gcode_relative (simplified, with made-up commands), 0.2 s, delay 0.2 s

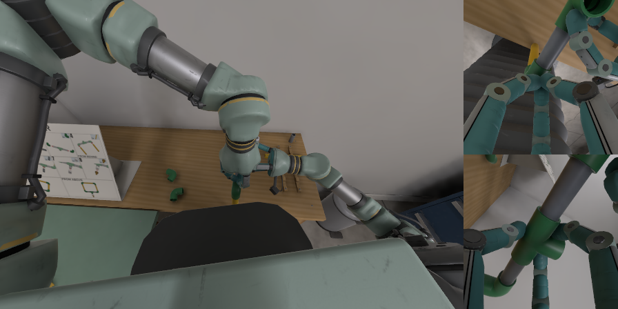R 393 -80 184, 27 96 0, 3 0 100, 29, tips 0 -26 146, 17 10 146, -20 11 145. L 305 -54 214, 0 0 -100, 69 -72 0, 0, tips 0 7 147, 5 -4 147, -8 -4 146. Base. Head -7 53. Camera 99 -11 601, 60 -7 -80, -12 -99 0

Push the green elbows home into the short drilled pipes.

T1 G91 G1 X-2.5 Y0.8 Z-4.1 A-0.3 B-0.8 C0.0 S14.9
T2 G91 G1 X-2.8 Y0.9 Z-13.0
T2 M100 (thumb) 0.0 -3.1 -1.6
T2 M100 (index) -3.0 1.8 -2.5
T2 M100 (middle) 3.1 1.7 -2.4
